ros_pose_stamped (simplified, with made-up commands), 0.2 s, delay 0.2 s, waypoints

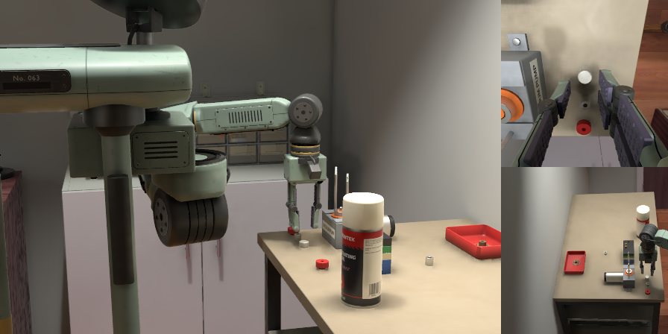R 505 229 61, 0 0 -100, -100 -1 0, 33. Base. Camera 93 -1206 486, 20 96 -20, 98 -20 -1
pose: {position: {x: 0.5055, y: 0.2290, z: 0.0614}, orientation: {x: -0.710, y: 0.705, z: 0.001, w: 0.001}}
gripper: {position: 0.0333}
base: {forward: 0.0000, left: 0.0000, turn_left: 0.000}

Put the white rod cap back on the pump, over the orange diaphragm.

pose: {position: {x: 0.5054, y: 0.2288, z: 0.0349}, orientation: {x: -0.709, y: 0.705, z: -0.001, w: 0.001}}
base: {forward: -0.0004, left: 0.0000, turn_left: 0.000}
